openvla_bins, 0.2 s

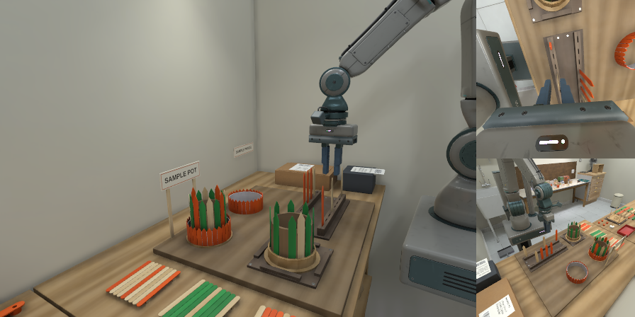R 247 30 728, 3 98 21, -80 -10 59, 18. Camera 363, -4 -98 -21

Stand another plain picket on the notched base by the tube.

138 139 145 128 114 125 41
